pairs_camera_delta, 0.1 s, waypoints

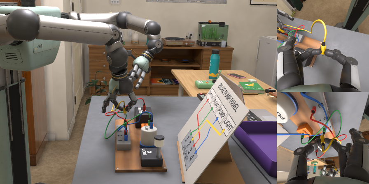R -56 62 1285, 8 80 59, -97 -7 22, 5, tips 0 -13 144, 23 78 145, 0 10 146, -23 78 145. L -52 -40 1522, -57 79 -22, -39 -2 92, 5, tips 0 13 128, 23 -79 145, 0 -10 130, -23 -78 145. Base. Camera 551, 3 -96 -28

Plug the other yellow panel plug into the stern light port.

R: position x=+1 y=+15 z=-5 rotation rx=-0.7 ry=+2.9 rz=+1.5 grip=-5 thumb thumb_x=+0 thumb_y=+29 thumb_z=-18 index index_x=+0 index_y=+0 index_z=+0 middle middle_x=+0 middle_y=-42 middle_z=-32 ring ring_x=+0 ring_y=+0 ring_z=-1 | L: position x=-15 y=-11 z=-10 rotation rx=-3.1 ry=+2.1 rz=+4.1 grip=-5 thumb thumb_x=+0 thumb_y=-17 thumb_z=-12 index index_x=+0 index_y=+0 index_z=+0 middle middle_x=+0 middle_y=+28 middle_z=-23 ring ring_x=+0 ring_y=-1 ring_z=+1 | base forward=+0 left=+0 turn_left=+0.0
